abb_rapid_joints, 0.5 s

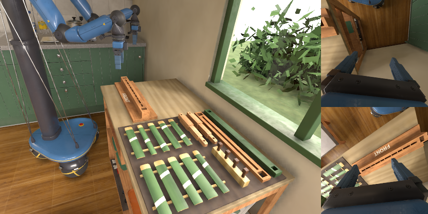R joints 12 24 91 0 -115 -12, 552 -321 255, 0 0 -100, 0 100 0, 94. L joints 3 28 84 0 -112 -3, 591 240 258, 0 0 -100, 0 100 0, 94. Torso joints 832. Base. Camera 714 -1312 589, 7 85 -52, 100 -4 7
T_ROB_R: MoveAbsJ [12.5,23.7,91.1,0.0,-114.8,-12.5], vmax, fine, tool0;
T_ROB_R: g_MoveTo 94.0;
T_ROB_L: MoveAbsJ [2.7,28.2,84.2,0.0,-112.4,-2.7], vmax, fine, tool0;
T_ROB_L: g_MoveTo 94.0;
Set_torso [832.3];
Set_base [0.0,0.0,0.0];

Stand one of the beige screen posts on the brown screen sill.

T_ROB_R: MoveAbsJ [12.7,23.7,91.0,0.1,-114.7,-12.6], vmax, fine, tool0;
T_ROB_L: MoveAbsJ [2.6,28.2,84.3,-0.1,-112.5,-2.6], vmax, fine, tool0;
Set_base [-18.2,-75.0,6.9];
